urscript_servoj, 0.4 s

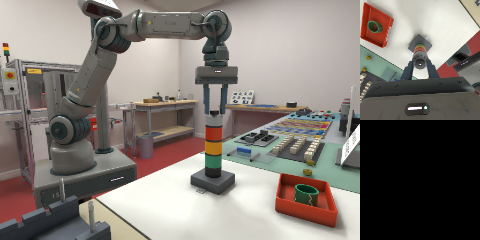R joints -44 27 -14 73 6 82 64, 509 322 227, -1 0 -100, -55 -84 0, 35. Torso joints 452. Camera 903 -83 286, -80 57 -16, 58 81 -1
servoj([-0.7726, 0.4657, -0.2360, 1.2688, 0.1101, 1.4242, 1.1210])
rq_move(174)
set_torso([0.452])

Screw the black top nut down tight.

servoj([-0.6841, 0.4609, -0.0969, 1.2629, 0.0450, 1.4295, 0.2638])
